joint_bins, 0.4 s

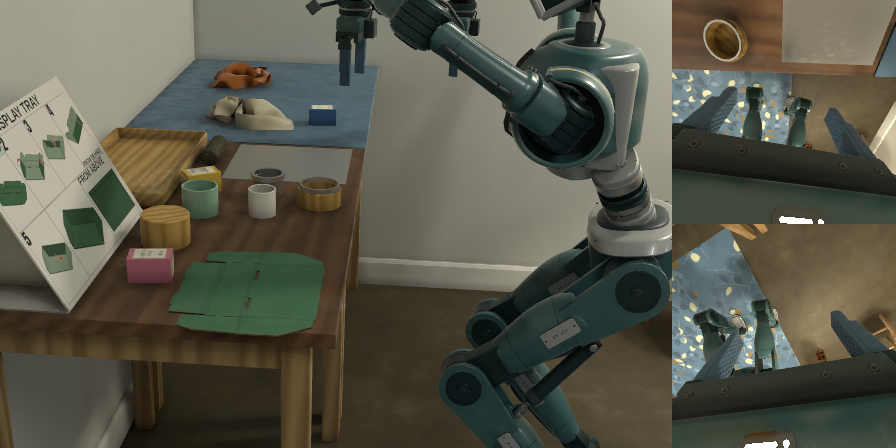R joints -3 117 26 122 -56 93 -140, 316 -323 191, 0 0 -100, 0 -100 0, 110. L joints 124 15 -102 73 -58 98 -123, 479 51 239, 0 0 -100, 0 -100 0, 110. Torso joints 253. Base. Camera 21 1883 668, 24 -90 -37, -96 -27 3

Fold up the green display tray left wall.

128 128 128 128 128 128 128 255 128 128 128 128 128 128 128 255 128 144 178 135
